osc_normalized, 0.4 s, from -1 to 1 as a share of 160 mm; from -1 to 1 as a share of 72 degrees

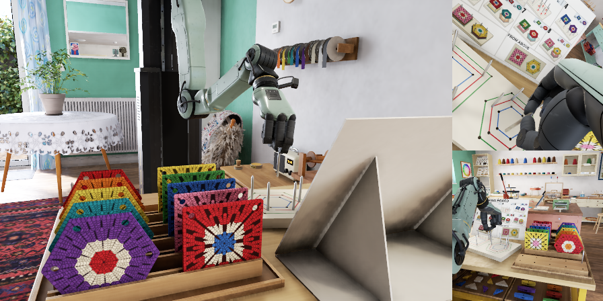R 546 42 137, 0 -2 -100, 95 -31 0, 0, tips 22 44 129, 25 65 131, 8 52 85, -13 49 76. Camera 1164 -453 304, -85 48 -20, 49 87 2

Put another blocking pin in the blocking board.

[0.019, 0.075, -0.162, 0.001, 0.002, 0.010, 1.00, 0.000, 0.000, 0.000, 0.000, 0.000, 0.000, 0.000, 0.000, 0.000, 0.000, 0.000, 0.000]
